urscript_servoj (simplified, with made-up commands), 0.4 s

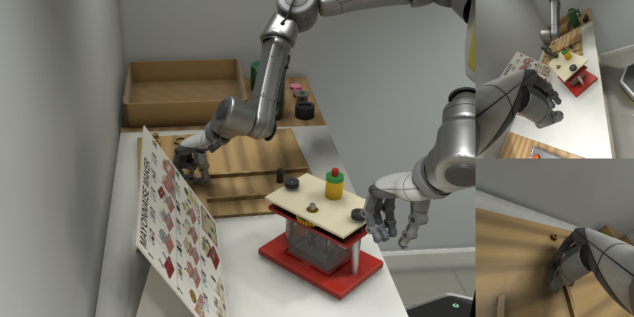R joints 75 41 -108 76 51 -66 126, 768 -306 15, 2 -3 -100, 61 -79 3, 11, tips 16 31 123, 18 70 125, 7 47 80, -11 43 72. L joints 49 64 -28 90 104 -83 -46, 654 359 248, 0 0 -100, -22 98 0, 14, tips 16 -35 134, 25 -66 135, 6 -66 135, -11 -66 131. Torso joints 819. Base. Camera 1283 1121 925, -36 -80 -49, -91 41 0
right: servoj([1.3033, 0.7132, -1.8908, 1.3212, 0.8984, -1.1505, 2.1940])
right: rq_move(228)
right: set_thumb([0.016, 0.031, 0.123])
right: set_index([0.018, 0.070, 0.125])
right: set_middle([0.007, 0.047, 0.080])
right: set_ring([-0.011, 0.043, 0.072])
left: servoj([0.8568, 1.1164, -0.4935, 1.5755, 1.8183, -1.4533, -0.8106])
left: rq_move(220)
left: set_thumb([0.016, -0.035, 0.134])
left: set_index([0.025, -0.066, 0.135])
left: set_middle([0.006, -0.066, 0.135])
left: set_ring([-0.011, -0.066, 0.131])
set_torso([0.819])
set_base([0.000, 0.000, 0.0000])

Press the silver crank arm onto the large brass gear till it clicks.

right: servoj([1.3036, 0.7137, -1.8906, 1.3247, 0.8975, -1.1524, 2.1961])
right: rq_move(255)
right: set_thumb([0.019, 0.050, 0.115])
right: set_index([0.021, 0.051, 0.115])
right: set_middle([0.007, 0.047, 0.075])
right: set_ring([-0.011, 0.043, 0.066])
left: set_thumb([0.016, -0.036, 0.134])
set_base([0.000, 0.000, -0.0002])
